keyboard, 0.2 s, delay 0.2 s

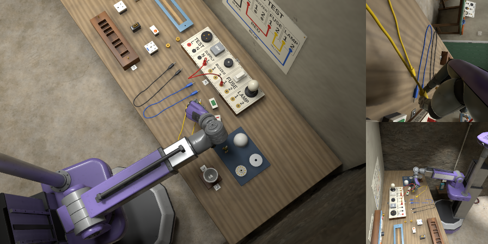R -8 1320 465, 25 70 67, -96 9 26, 0, tips 15 40 121, 16 63 122, 7 33 75, -8 29 65, -17 31 57. Base. Camera 1391, -5 96 29, 100 6 0

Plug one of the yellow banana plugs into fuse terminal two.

> d6 r18 w2 i8 e7 j3 thumb 0 1 -1 index 1 -3 -1
